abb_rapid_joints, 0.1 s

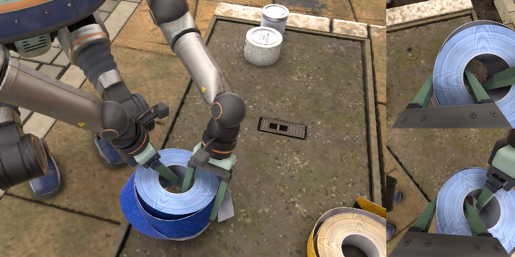R joints 69 -14 -134 55 106 -22 153, 389 149 105, 3 43 -90, 100 3 5, 58. L joints 20 10 -11 62 -141 66 -57, 501 169 87, 24 -41 -88, -81 -58 5, 61. Torso joints 91. Camera 844 -43 794, -58 33 -75, 49 87 0
T_ROB_R: MoveAbsJ [69.1,-14.1,-134.3,54.8,106.0,-22.2,153.0], vmax, fine, tool0;
T_ROB_R: g_MoveTo 57.9;
T_ROB_L: MoveAbsJ [20.1,10.3,-10.9,62.3,-141.1,65.8,-56.6], vmax, fine, tool0;
T_ROB_L: g_MoveTo 60.8;
Set_torso [91.2];

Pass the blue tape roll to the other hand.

T_ROB_R: MoveAbsJ [70.3,-14.6,-135.9,55.8,104.8,-20.9,155.7], vmax, fine, tool0;
T_ROB_R: g_MoveTo 17.8;
T_ROB_L: MoveAbsJ [20.1,10.3,-10.9,62.5,-141.1,65.9,-56.5], vmax, fine, tool0;
T_ROB_L: g_MoveTo 20.8;
